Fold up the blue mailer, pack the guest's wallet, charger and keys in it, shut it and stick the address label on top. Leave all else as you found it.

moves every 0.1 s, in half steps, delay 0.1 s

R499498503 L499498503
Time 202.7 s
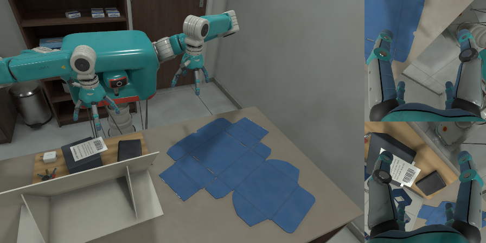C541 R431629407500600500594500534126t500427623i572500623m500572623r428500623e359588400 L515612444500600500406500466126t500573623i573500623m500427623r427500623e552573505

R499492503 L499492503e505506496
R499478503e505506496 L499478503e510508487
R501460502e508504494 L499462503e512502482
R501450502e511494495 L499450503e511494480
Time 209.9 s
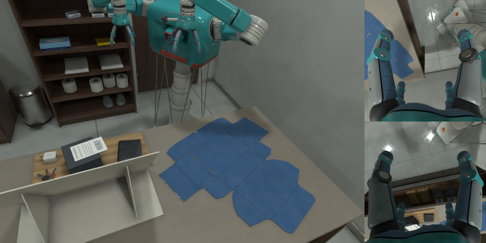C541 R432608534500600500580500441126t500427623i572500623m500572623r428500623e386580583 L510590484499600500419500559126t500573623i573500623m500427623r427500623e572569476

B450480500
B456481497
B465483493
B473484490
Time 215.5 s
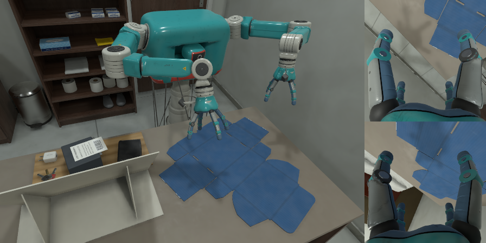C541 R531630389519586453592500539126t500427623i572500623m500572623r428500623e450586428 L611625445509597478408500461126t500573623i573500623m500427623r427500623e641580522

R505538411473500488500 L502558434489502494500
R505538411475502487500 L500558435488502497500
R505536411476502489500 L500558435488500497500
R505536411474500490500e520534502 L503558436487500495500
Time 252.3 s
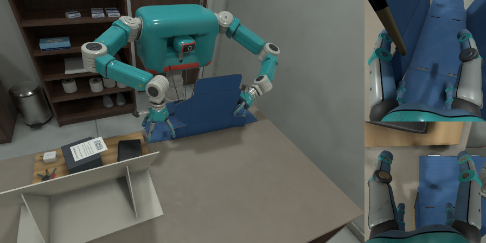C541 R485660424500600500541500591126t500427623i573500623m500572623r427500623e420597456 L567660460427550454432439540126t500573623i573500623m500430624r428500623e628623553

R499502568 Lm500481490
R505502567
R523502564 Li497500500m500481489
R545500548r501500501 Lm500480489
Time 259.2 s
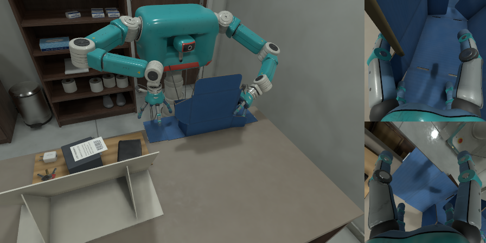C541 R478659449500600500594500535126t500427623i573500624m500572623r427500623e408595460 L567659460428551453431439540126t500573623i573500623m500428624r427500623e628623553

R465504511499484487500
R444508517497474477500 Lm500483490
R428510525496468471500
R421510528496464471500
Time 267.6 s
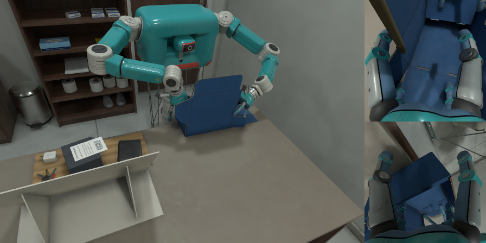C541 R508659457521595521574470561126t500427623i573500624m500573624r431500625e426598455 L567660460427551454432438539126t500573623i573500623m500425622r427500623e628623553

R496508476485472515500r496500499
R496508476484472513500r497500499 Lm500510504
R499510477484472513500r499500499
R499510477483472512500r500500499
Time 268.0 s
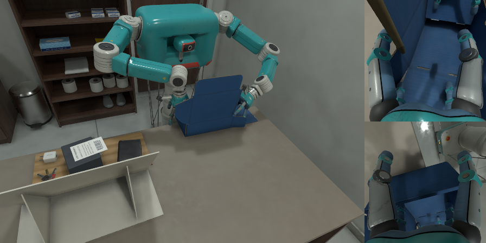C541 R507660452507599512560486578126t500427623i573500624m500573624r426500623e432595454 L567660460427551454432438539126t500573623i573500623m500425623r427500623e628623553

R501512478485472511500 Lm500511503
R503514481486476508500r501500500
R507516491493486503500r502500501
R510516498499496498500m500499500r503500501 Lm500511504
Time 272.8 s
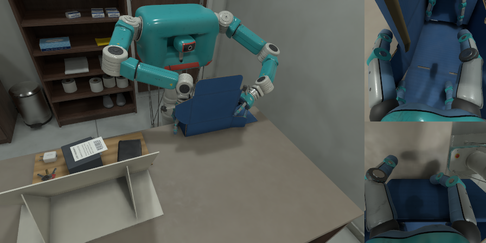C541 R509669445500600500542500591125t500435623i520500623m500573623r427500622e439598454 L568660460426551455433438540126t500573623i573500623m500430624r429500624e628623552

R497496499i495500500 Lm500496498
Ri494500500
R500496500t500510501i494500497m500491503r510500503 Lr481500490
Rt500512501i492500495m500488504r513500504 Lm500495498
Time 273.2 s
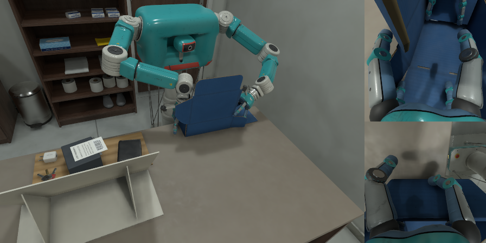C541 R509668445500600500542500591125t500435623i516500624m500573623r427500622e439598454 L568660460426551455433438540126t500573623i573500623m500429623r429500623e627623552

Rt500512501i490500495m500486504r515500504
Rt500509500i489500495m500488503r513500503
Rt500507499i488500494m500489501r512500501 Lm500494498r480500490
Rt500506499i486500493m500489500r512500500
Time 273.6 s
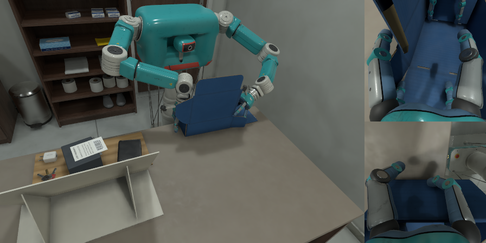C541 R509668445500600500542500591099t500449624i513500622m500562626r439500626e439598454 L568660460426551455433438540126t500573623i573500623m500429623r429500623e627623552

Rt500505500i486500493m500490501r511500501
Rt500504500i485500492m500491501r509500501 Lm500493497
Rt500504500i485500492m500492501r509500501 Lr479500488
Rt500504500i484500491m500492500r509500500
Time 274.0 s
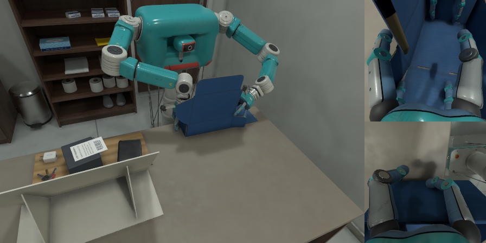C541 R508668445499600500542500591082t500456624i511500622m500552627r448500627e439598454 L568660460426551456433438540126t500573623i573500623m500429624r429500625e628623552

Ri484500490m500492500r509500500 Lm500493497r478500487
Rt500503500i483500490m500492500r509500500
Rt500503500i482500489m500491500r510500500 Lm500492497r478500486
Rt500504499i481500488m500490500r512500500
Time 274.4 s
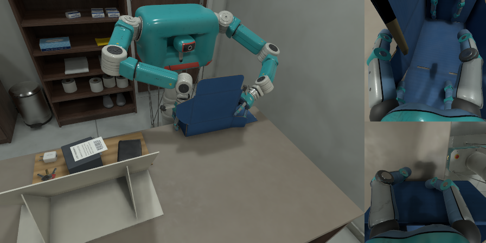C541 R508668445499600500542500591073t500460623i509500621m500547627r453500627e438598454 L568660460427551455433438540126t500573623i573500623m500429624r429500625e628623552

R506496499t500504499i480500486m500488499r513500499 Lr477500486
Rt500504499i479500485m500487499r514500499 Lr477500485
Rt500503499i478500484m500486498r516500498
R505498502499500498500t500503499i477500483m500485498r517500498 Lr477500484
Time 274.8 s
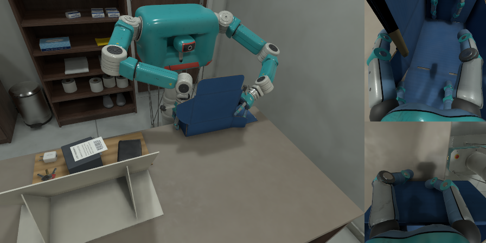C541 R508668445499600500542500591066t500465622i509500621m500545627r455500627e438598454 L567660460426551455433438540126t500573623i573500623m500427624r428500625e628623552

Rt500503499i477500482m500484498r518500498 Lr478500484
Rt500503499i476500481m500483498r519500497 Lm500494496r478500483
Rt500503499i475500480m500481498r520500497 Lr479500483
Rt500503500i474500480m500480498r521500497 Lr481500485
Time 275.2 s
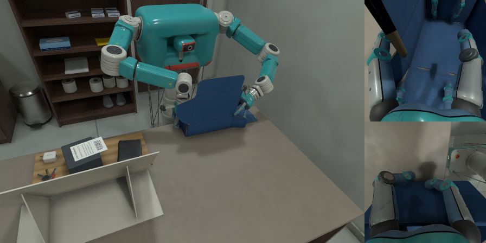C541 R508668445500600500542500591060t500469621i508500621m500543627r457500626e438598454 L567660460426551455433438540126t500573623i573500623m500426623r428500625e627623552

Rt500503500i473500479m500480497r522500497 Li499500500r483500485
Ri473500477m500479496r522500496 Lm500495498r486500487
R507496501t500503499i472500476m500479496r522500496 Li498500501
Rt500503499i472500475m500479495r522500495 Lr487500493
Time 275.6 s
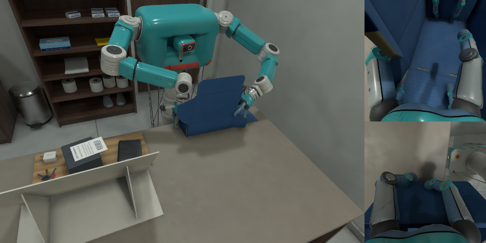C541 R508668445500600500542500591052t500472621i507500621m500537627r462500626e438598454 L567660460427550453432439540126t500573623i574500622m500426622r427500618e628623553

Rt500503499i472500475m500479495r522500495 Li497500501m500496499r487500495
Rm500482496r519500495 Lr487500496
R509496500 Lm500496499r487500497
R509494500m500487497r514500496 Li497500502r487500498
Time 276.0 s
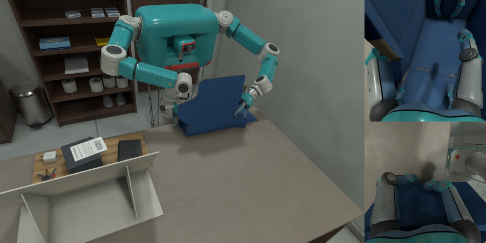C541 R508668445499600500542500591040t500475620i505500620m500529626r470500625e438598454 L567660460427550453432439540126t500573623i574500622m500426623r427500619e628623553

Rm500489497
Ri476500477 Li496500502m500496498r487500496
Rr511500497
hold
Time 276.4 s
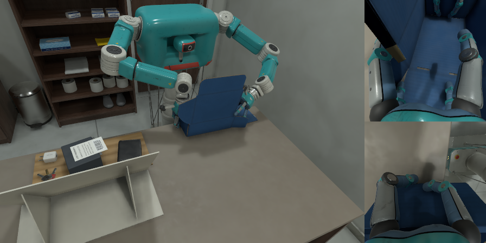C541 R507668445499600500542500591037t500475620i503500619m500526625r473500625e438598454 L568660460427551455432438540126t500573623i574500623m500427623r428500624e628623553

hold
hold
Li496500502m500497499
hold
R510494502 Li495500502r486500492
hold
R510492502 Li495500501
Li495500501
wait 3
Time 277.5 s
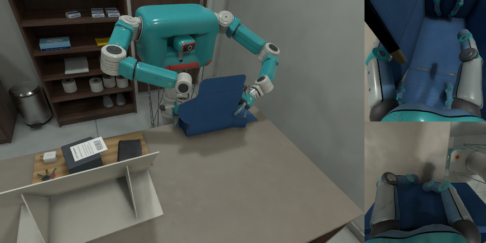C541 R507668445499600500542500591037t500475620i503500619m500526625r473500625e438598454 L568660460427551455432438539126t500573623i573500623m500427623r427500623e628623553

hold
Lm500498498
hold
Li496500502
Lr486500493
hold
Lm500498500
hold
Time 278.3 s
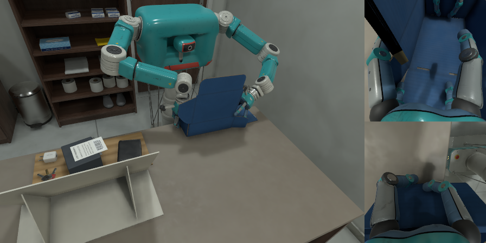C541 R507668445499600500542500591037t500475620i503500619m500526625r473500625e438598454 L568660460427551455433438540126t500573623i573500623m500427622r427500623e628623552

Lm500499500
hold
hold
Lm500499500
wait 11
Lm500499500
Li496500502
Lm500499500
Lm500500499
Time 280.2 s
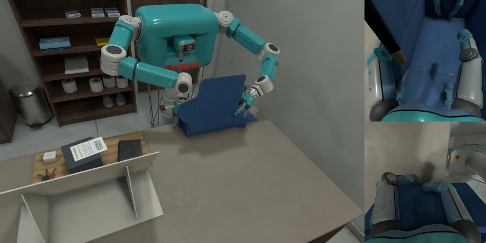C541 R507668445499600500542501591037t500475620i503500619m500525625r473500625e438598454 L568660460427551455432438539126t500573623i573500623m500427624r427500623e628623553

hold
Li495500502
hold
hold
Lm500500501
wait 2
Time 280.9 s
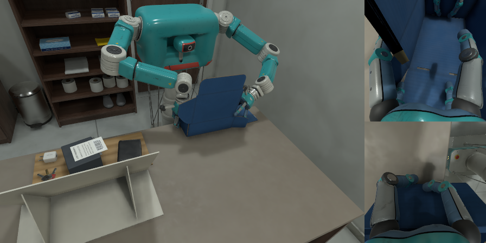C541 R507668445499600500542500591037t500475620i503500619m500525625r473500625e438598454 L568660460427551455433437539126t500573623i573500623m500427623r427500623e628623552

hold
Li496500501
hold
hold
hold
Ri477500478
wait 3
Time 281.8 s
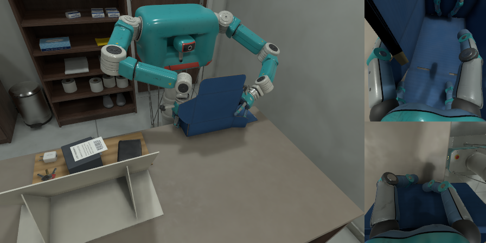C541 R507668445499600500542501591036t500475620i503500618m500525625r474500625e438598454 L568660460427551455432438539126t500573623i572500623m500427623r427500623e628623553

Li497500501
R512492502499498498500t500497501i479500481m500497499r505500499 Lm500500499
R513492499488498498500t500490503i486500489m500509502r493500502
R514492496478498499500t500486503i491500493m500516502r486500502
R514494492471498499500t500486503i494500496m500520502r482500502e511482500
R513496490467498499500t500489501i497500497m500518500r483500500
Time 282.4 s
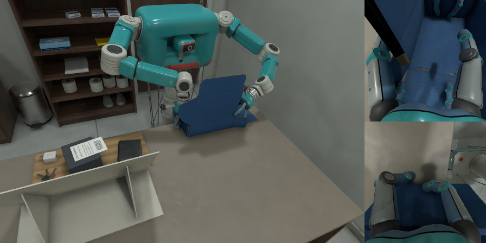C541 R508668444499600492541508591052t500466623i503500619m500532627r468500626e438597454 L568660460427551455432438539126t500573623i573500623m500427622r428500623e628623552

R512496493462498499500t500492500i498500498m500515499r486500499 Lm500501501r485500492
R509496496462496497500t500513498i491500500m500494496r509500495
R507496497463494496500t500519498i481500499m500488495r514500495
R505498496464496498500t500515498i481500498m500489496r512500496
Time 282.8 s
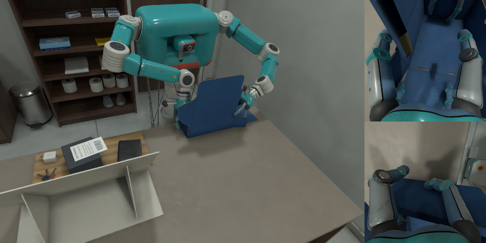C541 R510667442500594466540531587074t500459623i507500622m500546626r455500626e441594454 L568660460427551455432438539126t500573623i572500623m500427623r428500623e628623552

R506498498468496496500t500505499m500496498r503500498
R508498499472496497500m500501500r499500500
R508498499483496496500 Li498500502
Rt500499500i488500494
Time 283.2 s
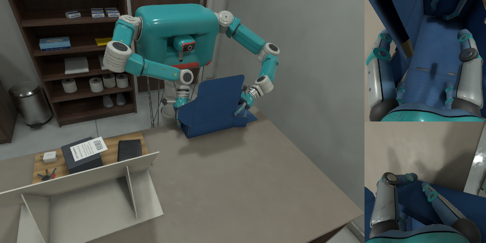C541 R509666440503584446538549578049t500473622i501500626m500536622r465500622e442594454 L568660460427551455432438539126t500573623i572500623m500427623r428500623e628623552

Rm500501500r499500500
Rm500501500r499500500 Lr484500492
Rt500498501i492500496m500499500r501500500
Rt500501501i501500501 Li497500501
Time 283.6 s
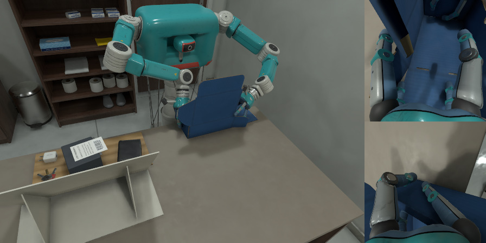C541 R510666440504583444538550578051t500472622i501500626m500537623r464500622e442594454 L568660460427551455432438539126t500573623i573500624m500427623r428500624e628623553

Li497500500r484500491
Rt500501501i502500501m500499501 Li497500500
Rt500502501i502500501m500499501r501500501 Li497500500r484500490
hold
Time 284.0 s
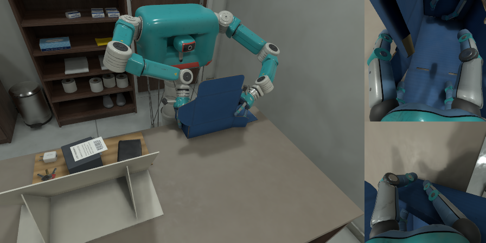C541 R510666440504583444537551578050t500473623i504500627m500536623r465500622e442594454 L568660460427551455432438539126t500573623i572500623m500427623r428500624e628623552

Ri501500501m500499501 Lr484500491
Rt500502501i501500501m500499501r501500501
Lr484500492
R503502501i501500501m500499501r501500501 Li498500501
Rt500503500i501500500m500499500 Lm500500501
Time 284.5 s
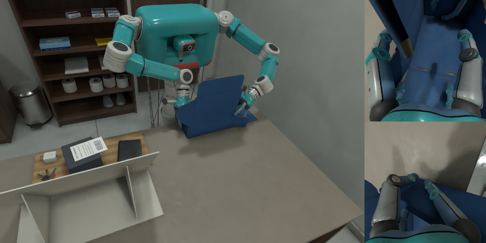C541 R510666440505583444537550578046t500475624i507500628m500535625r466500624e442594454 L568660460427551454432438539126t500573623i572500623m500427623r427500622e628623553

Rm500499501r501500501
Rt500503499
Rt500503499i501500500m500499500r501500500 Li498500501
R503504501t500503499i501500500m500499500r501500500
R503508501m500499500r501500500
R500514500t500502500i501500500m500499500r501500500 Lm500500499
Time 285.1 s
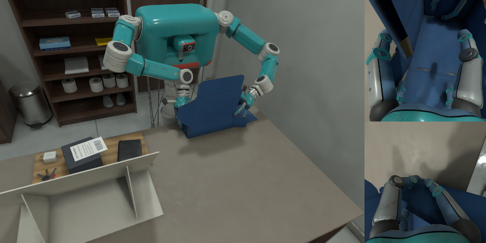C541 R510666440505583444537550578040t500480623i508500628m500534625r467500625e442594454 L568660460427551454432438539126t500573623i572500623m500428624r427500623e628623553

R500518500t500502500i501500500r501500500
R500522500t500502500m500499500r501500500 Li498500501
R502524499496502502500i501500500r501500500
R502526499i501500500m500499500r501500500 Li498500501
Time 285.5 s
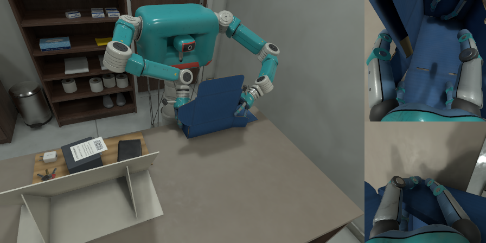C541 R510666440505583445537549579037t500482623i509500628m500533625r468500625e442594454 L568660460427551455432438539126t500573623i573500623m500427623r428500623e628623552

Ri501500500m500499500r501500500 Lr483500492
Ri501500500m500499500r501500500
Ri501500500m500499500r501500500
Ri501500500m500499500r501500500
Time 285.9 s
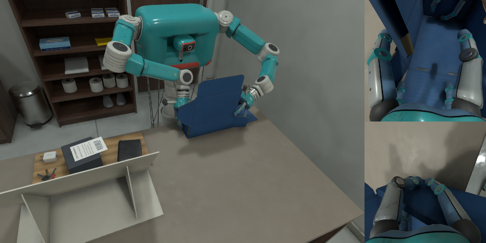C541 R510667440505584447536548580035t500483623i510500628m500532625r469500625e442595454 L568660460427551455433438540126t500573623i573500623m500428623r428500624e627623552

Ri501500500m500499500r501500500 Lm500499500
R501528497i501500500m500499500r501500500
Ri501500500m500499500r501500500
Ri501500500m500499500r501500500 Lr482500489
Ri501500500m500499500r501500500
R499528498i501500500m500499500r501500500
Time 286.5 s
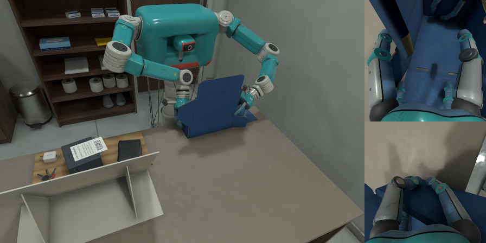C541 R511667440505585447536548580034t500483623i511500628m500530625r471500625e442595454 L568660460427551455433438540126t500573623i573500623m500428623r429500625e627623552

Ri501500500m500499500r501500500 Lr481500488
R501532497i501500500m500499500r501500500 Lr481500487
R501536497i501500500m500499500r501500500 Lr481500487
R501538497i501500500m500499500r501500500 Lr481500486
Ri501500500m500499500r501500500 Lr481500485
Ri501500500m500499500r501500500 Lr482500485
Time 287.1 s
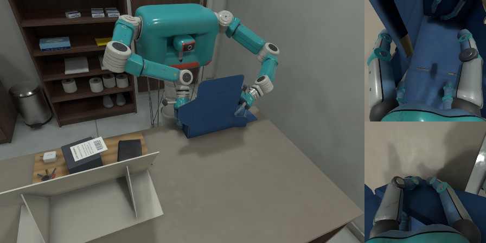C541 R511667441506585448536547581032t500483623i512500628m500529625r472500625e442595454 L568660460427551455432438540126t500573623i573500623m500428623r429500625e627623552

Ri501500500m500499500r501500500 Li497500501
Ri501500500m500499500r501500500 Lr483500491
R501534497i501500500m500499500r501500500
R499526498i501500500m500499500r501500500 Lr484500494
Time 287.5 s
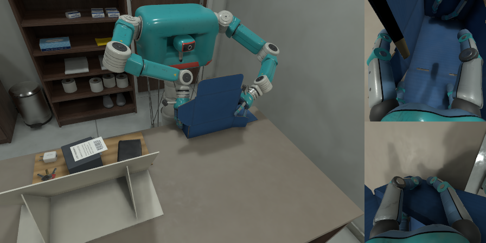C541 R511667441506585448536547581031t500483623i513500627m500528625r473500624e442595454 L567660460428550453431439539126t500573623i573500623m500427623r427500618e628623553

R500518496i501500500m500499500r501500500
R500510496i501500500m500499500r501500500 Lr484500494
R501502497i501500500m500499500r501500500 Lr484500494
R502496499i501500500m500499500r501500500 Li497500501r484500494
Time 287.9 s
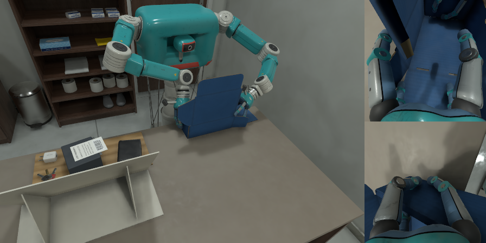C541 R510667440505585447536548580030t500483623i514500627m500527625r474500624e442595454 L567660460427551454432438539126t500573623i573500623m500428623r427500620e628623553

R502492499i501500500r501500500 Lr484500494
Ri501500500r501500500 Lm500498499
Ri501500500m500499500r501500500
Ri501500500m500499500r501500500 Li498500501
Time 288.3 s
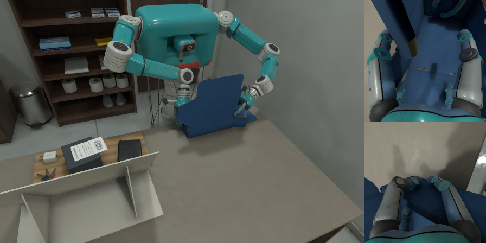C541 R511665440504583444537551578030t500483623i515500627m500526625r476500624e443594454 L568660460427551455432437539126t500573623i572500623m500428624r427500624e628623552

Ri501500500m500499500r501500500
Ri501500500m500501500r499500500
Ri501500500 Li498500501m500497499
Ri501500500
Ri501500500m500501500r499500500
Ri501500500r499500500 Li498500501r484500490
Ri501500500r499500500
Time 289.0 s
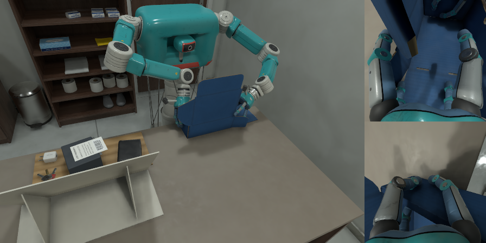C541 R511665440504582443537551577030t500483623i517500627m500527625r475500624e443594454 L568660460426551455433437539126t500573623i572500623m500428623r427500624e628623552

Ri501500500 Lr484500490
Ri501500500 Lr484500490
Ri501500500
Ri501500500 Lm500496498
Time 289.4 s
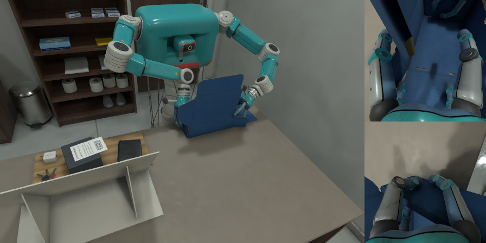C541 R511665440504582443537551577030t500483623i518500627m500527625r474500624e443594454 L567660460427551455432438539126t500573623i573500623m500428623r427500622e628623552

Ri501500500 Li498500500r484500492
Ri501500500 Lr485500493
Ri501500500
Ri501500500 Lr485500493
R499504498i501500500
R499510498i501500500 Lr485500493
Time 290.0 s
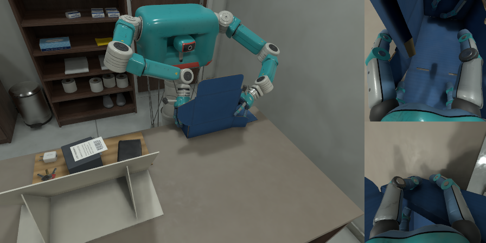C541 R511665440504582443537551577030t500483623i519500627m500527625r474500624e443594454 L567660460427551455432438539126t500573623i573500623m500428623r427500622e628623552

Ri501500500
R500508500i501500500 Li498500501
R499508498i501500500
Ri501500500
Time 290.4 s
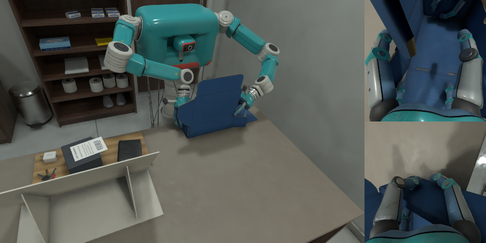C541 R511666440504583444537551578030t500483623i520500627m500527625r474500624e443594454 L567660460426551455433437540126t500573623i573500623m500428623r427500623e628623552

Ri501500500 Lm500495499
R499510498i501500500
R499512498i501500500
Ri501500500
Ri501500500 Lm500495497
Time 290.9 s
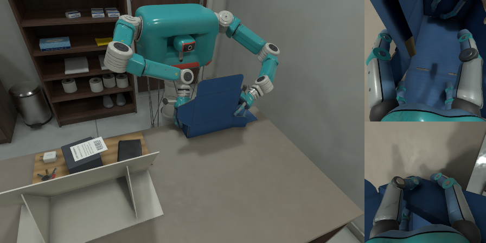C541 R511666441504583445537550578030t500483623i522500627m500527625r474500624e443595454 L567660460427551455432438540126t500573623i573500623m500428624r427500623e628623552

hold
hold
Rm500496499r503500500 Lm500495497
hold
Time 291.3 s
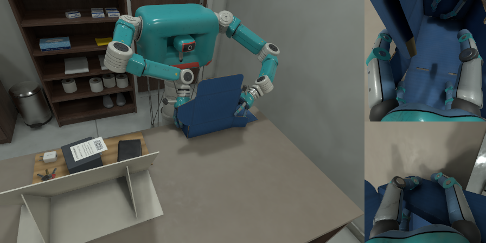C541 R511666441504583445537550578029t500483623i522500627m500526625r475500625e443595454 L567660460426551455433438540126t500573623i573500623m500428623r427500623e628623552

Li499500502
Rm500497499r503500499 Lm500495497
Rm500497499r503500499
Rr503500499 Li496500501
Lm500494498
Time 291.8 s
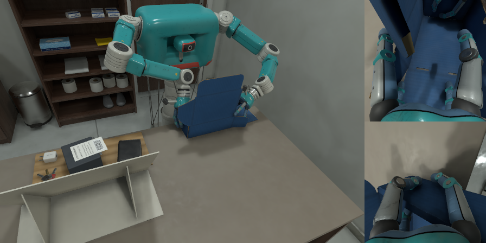C541 R511666441504583445537550578026t500483623i522500627m500523624r479500624e443595454 L567660460426551455433437540126t500573623i575500624m500428622r427500623e627623552

Rm500498500r502500500
Rr502500500 Li496500500
hold
Rm500497499 Lm500494498
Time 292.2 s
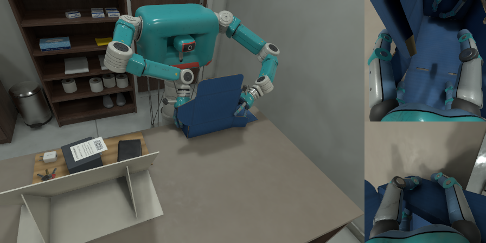C541 R511666441504583445537550579026t500483623i522500627m500522624r481500624e443595454 L567660460426551455433438540126t500573623i573500623m500428623r427500623e627623552

hold
Rm500499500r501500500
Rm500499500
Li498500501r484500491
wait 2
R498512496
Li498500502m500494497
Rr501500500
hold
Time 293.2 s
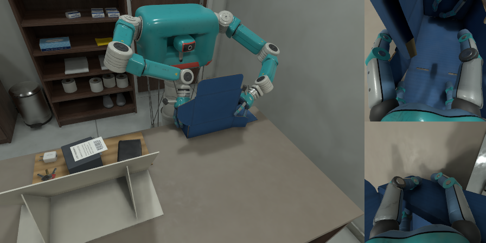C541 R511666441504583445537550579026t500483623i522500627m500522624r481500624e443595454 L567660460427551455432438540126t500573623i573500623m500428623r427500623e628623552

hold
Li497500501
hold
Rr501500500
Lm500493497
hold
hold
Li497500500
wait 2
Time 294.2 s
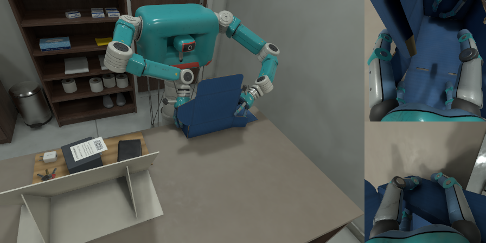C541 R511666441504584445537550579026t500483623i522500627m500522624r481500624e443595454 L567660460427551455433438540126t500573623i572500623m500427623r427500623e628623552

hold
hold
Li498500501
hold
hold
Lr483500492
hold
Lr484500492
hold
Li498500501
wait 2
Rr502500500 Lr483500491
Rr503500499
